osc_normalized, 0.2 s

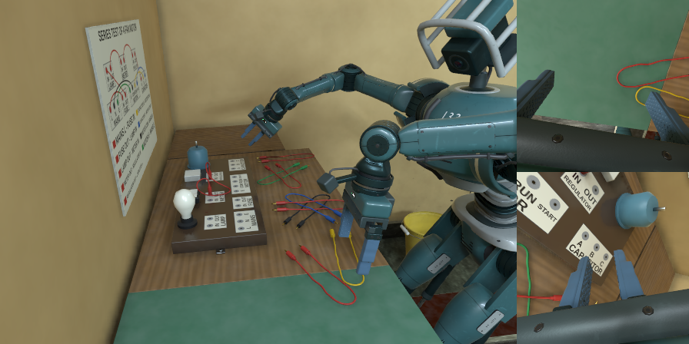R 599 -390 159, 63 -31 -71, 63 -33 70, 28. L 443 358 174, 18 -1 -98, 0 -100 1, 110. Base. Camera 644 975 595, -5 -92 -38, -100 7 -5

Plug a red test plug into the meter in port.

[-0.098, -0.048, -0.002, -0.189, 0.105, 0.089, 0.50, 0.000, 0.000, 0.000, 0.000, 0.000, 0.000, -1.00, 0.000, 0.000, 0.000]
